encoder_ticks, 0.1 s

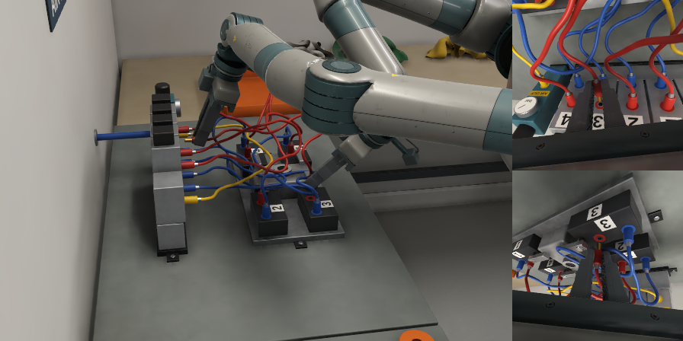R joints 113 3 -121 133 -107 90 -21, 494 -84 941, 54 -34 -77, 51 86 -2, 13. L joints 94 -6 -91 64 76 -76 83, 736 -182 993, 37 -14 -92, -14 97 -21, 13. Torso joints 678. Base. Camera 628 1043 1583, -1 -88 -48, -100 1 0
3334,2086,667,3563,826,3077,1813,13,3122,1978,1018,2777,2915,1184,2989,13,678,0,0,2048

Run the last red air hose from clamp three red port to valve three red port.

3334,2087,667,3563,825,3077,1813,0,3122,1979,1018,2777,2915,1184,2989,0,678,0,0,2048
